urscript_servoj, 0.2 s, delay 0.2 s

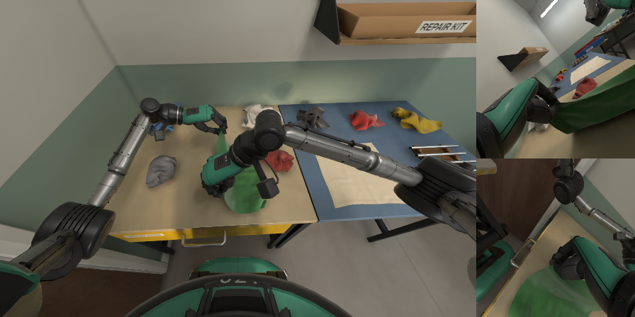R joints 62 35 -69 123 76 -70 -15, 314 44 910, -1 -3 -100, -10 100 -3, 0, tips 12 54 119, 21 54 125, 3 56 126, -13 48 122, -28 50 110. L joints 38 22 -19 80 95 -73 -68, 545 61 909, 8 -56 -83, -14 81 -56, 0, tips 11 -48 121, 17 -58 126, 4 -57 126, -12 -49 122, -28 -51 109. Torso joints 255. Base. Head 0 46. Camera 128 0 1300, 61 0 -79, 0 -100 0
servoj([1.0869, 0.6104, -1.2118, 2.1539, 1.3255, -1.2197, -0.2703]) # right
rq_move(255) # right
set_thumb([0.012, 0.054, 0.119]) # right
set_index([0.021, 0.054, 0.125]) # right
set_middle([0.003, 0.056, 0.126]) # right
set_ring([-0.013, 0.048, 0.122]) # right
set_little([-0.028, 0.050, 0.110]) # right
servoj([0.6658, 0.3896, -0.3398, 1.3969, 1.6551, -1.2791, -1.1794]) # left
rq_move(255) # left
set_thumb([0.011, -0.048, 0.121]) # left
set_index([0.017, -0.058, 0.126]) # left
set_middle([0.004, -0.057, 0.126]) # left
set_ring([-0.012, -0.049, 0.122]) # left
set_little([-0.028, -0.051, 0.109]) # left
set_torso([0.255])
set_base([0.000, 0.000, 0.0000])
set_head([0.0002, 0.8028])

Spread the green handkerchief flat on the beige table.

servoj([1.0870, 0.4382, -1.3153, 2.0285, 1.1876, -1.2325, -0.2058]) # right
set_thumb([0.018, 0.068, 0.111]) # right
set_index([0.020, 0.038, 0.118]) # right
set_middle([0.005, 0.047, 0.121]) # right
servoj([0.6252, 0.4300, -0.2991, 1.3179, 1.6927, -1.3263, -1.3052]) # left
set_thumb([0.018, -0.069, 0.111]) # left
set_index([0.019, -0.038, 0.118]) # left
set_middle([0.004, -0.047, 0.121]) # left
set_base([0.000, 0.000, -0.0001])
